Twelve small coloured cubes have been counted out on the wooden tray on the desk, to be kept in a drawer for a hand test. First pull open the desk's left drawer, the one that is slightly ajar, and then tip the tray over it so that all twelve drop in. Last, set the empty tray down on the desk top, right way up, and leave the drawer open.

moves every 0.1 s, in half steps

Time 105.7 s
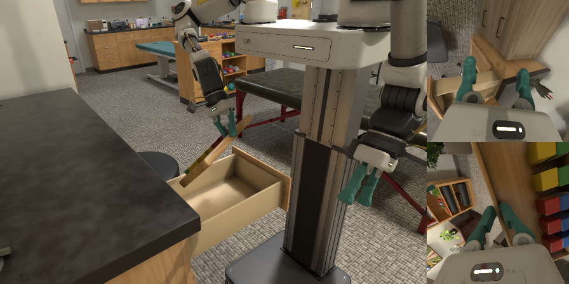C527 R509585422532579447435559548007e479510518 L558582345459586472429450451071e557463358

R501504494478502466500
R499504495476502465500e527534521
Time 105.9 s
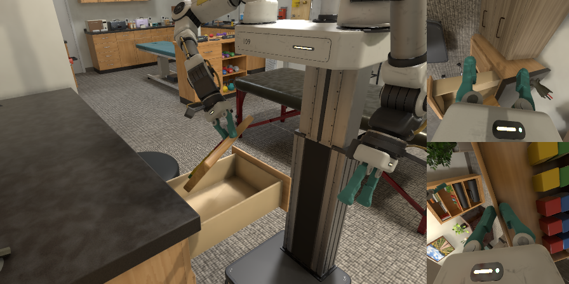C527 R510585421541570442443569544007e479510519 L558582345459586472429450451071e557463358

R496502495476502465500
R497500494477502463500
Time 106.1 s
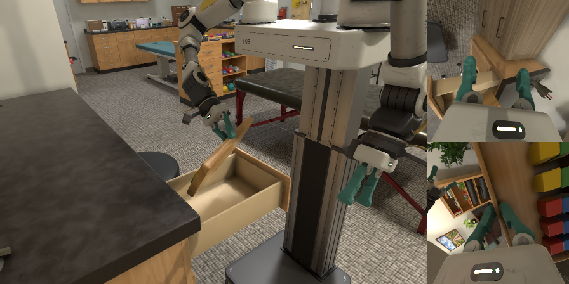C527 R509586420548560436452579538007e484516522 L558582345459586472429450451071e557463358

R497500494479500464500
R497502494477500463500
